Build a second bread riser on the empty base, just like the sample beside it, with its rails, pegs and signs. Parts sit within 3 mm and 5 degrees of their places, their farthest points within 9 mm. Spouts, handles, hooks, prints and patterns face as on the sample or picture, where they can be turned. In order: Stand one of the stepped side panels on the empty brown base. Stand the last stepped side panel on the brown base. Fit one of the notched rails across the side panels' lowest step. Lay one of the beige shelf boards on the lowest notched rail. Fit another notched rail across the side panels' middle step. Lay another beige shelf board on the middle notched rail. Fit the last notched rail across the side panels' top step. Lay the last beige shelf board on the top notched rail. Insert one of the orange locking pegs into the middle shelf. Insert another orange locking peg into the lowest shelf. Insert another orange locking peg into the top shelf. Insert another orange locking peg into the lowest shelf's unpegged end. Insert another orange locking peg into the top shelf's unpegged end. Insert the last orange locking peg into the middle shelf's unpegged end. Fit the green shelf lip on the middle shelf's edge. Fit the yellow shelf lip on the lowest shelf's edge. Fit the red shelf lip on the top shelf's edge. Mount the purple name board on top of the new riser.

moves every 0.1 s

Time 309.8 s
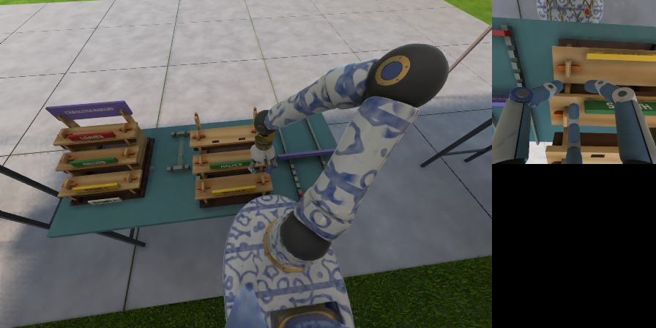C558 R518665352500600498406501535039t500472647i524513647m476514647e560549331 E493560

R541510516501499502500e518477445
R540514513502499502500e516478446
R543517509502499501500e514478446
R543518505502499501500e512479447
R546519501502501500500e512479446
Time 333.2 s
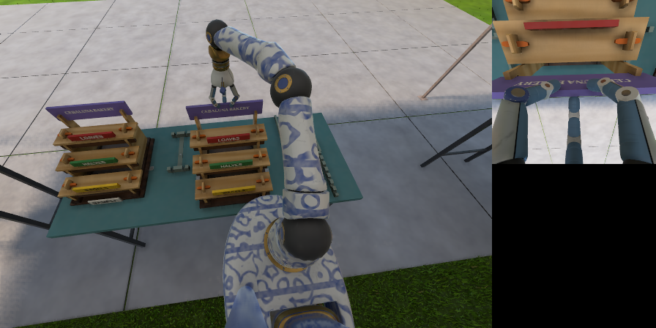C558 R476630412498600498409499541034t500468646i528515647m490506646e524576361 E493560

R505467551507507506500t500501500i499500500m498502500
R506476553508508506500t500502500i498499500m492504500
R506482549t500503500i497499500m487507501
R508484544i498500500m487507501
R508487544506509507500
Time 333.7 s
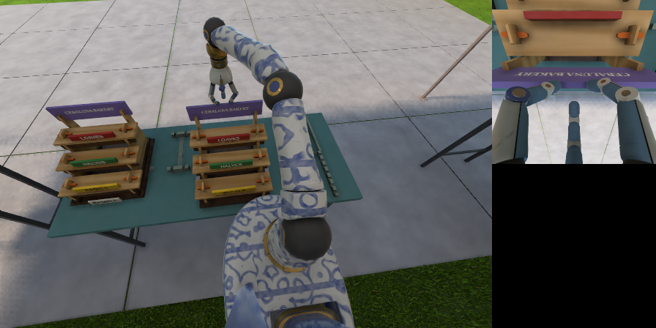C558 R475630415500600499408500539041t500470646i526515646m479513646e520579363 E493560

R507487544
R507487544
R508484544
Rt500499501
Rt500499501i501497501m503498499
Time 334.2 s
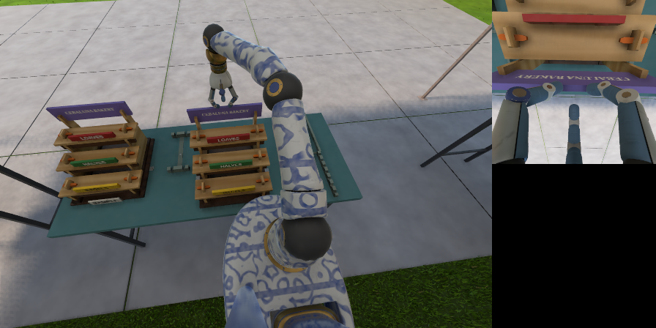C558 R475634414501600498407502537040t500473644i521518644m474515647e520580363 E493560

Rt500502500i499494500m508495497
R508478553t500505499i495493499m512493495
R508472553i495494499
R508469552t500504500i497496500m504498498
R508469549508511510500t500500501i500500501m498501501
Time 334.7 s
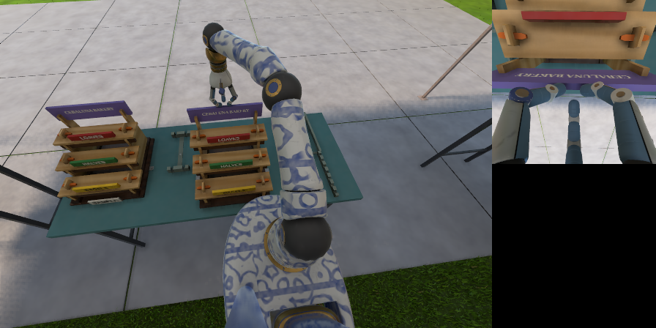C558 R475633414502600498407502538022t500478643i516509642m486508642e520580362 E493560

Rt500492503i510506504m488507504
R508473544t500492503m489506504
hold
hold
hold
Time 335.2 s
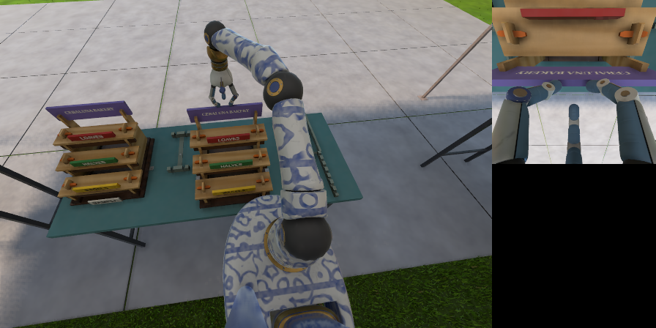C558 R476632415500600499408500539043t500470646i525515646m475514646e520579363 E493560

R508475544
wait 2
R507474543
hold
R508473543t500497500i503502500m497502500
R508468542t500491500i508504500m492505500
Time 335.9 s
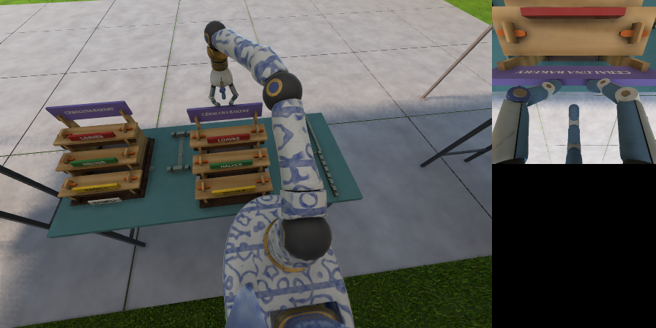C558 R476632416500600499408500539045t500469646i526515646m474515646e520580363 E493560

R508463539t500486500i512507500m488507500
R506460525505508507500t500485500i513507500m487508500
R505459508504506506500
R505467487503504505500e553425451
R504477470502502504500t500499500e554423442
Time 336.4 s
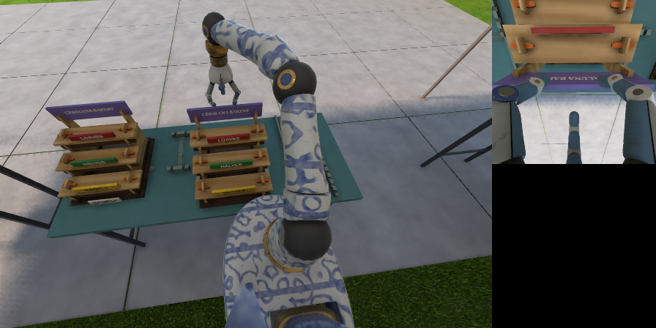C558 R477624406500600500408500539078t500452647i541523646m459524646e527569358 E493560

R504486459501500502500
R504494452499499502500
R504499449498499502500
R502499448e526440421
R499500449498498502500e518445418
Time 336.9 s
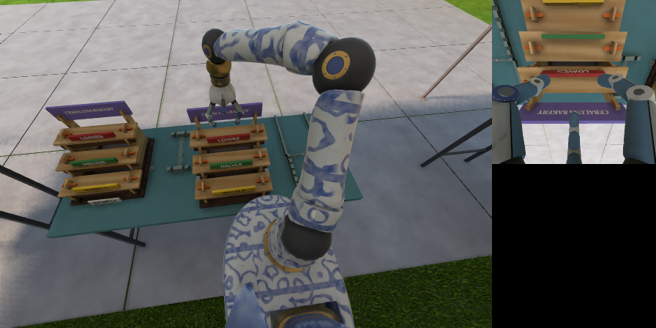C558 R480624381499600501408499539079t500452647i541524646m459524646e540550341 E493560

R500503452497498501500e509448414
R499505457
R498509466497499499500
R498511480497500497500e492467432
R497512493497501497500e493474443
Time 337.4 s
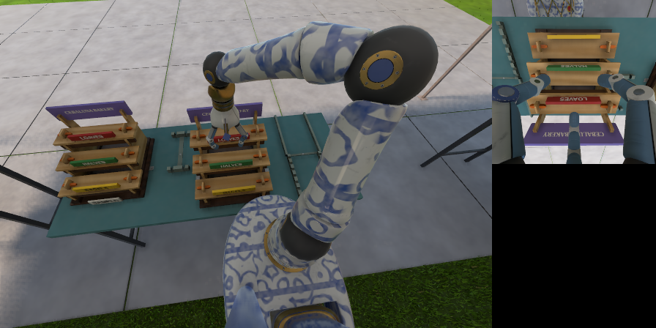C558 R483625355500600501408499539079t500452647i541524646m459524646e544540324 E493560

R497512503
R496513508
hold
R495513511
hold
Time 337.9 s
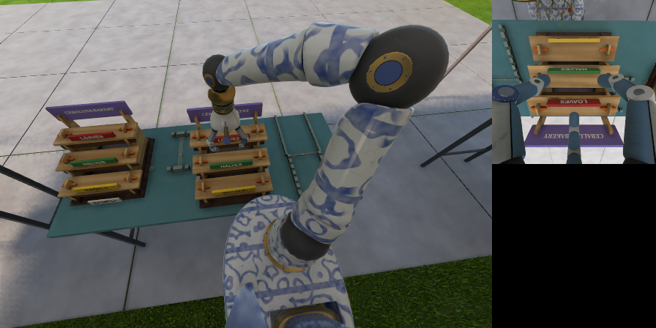C558 R484625353500600501408499539079t500452647i541524646m459524646e544539323 E493560

hold
hold
R495513510
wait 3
R488513512496502499500t500503500i498499500m502498500e483480456
R482513515495505501500t500508500i493496500m507496500e479481458
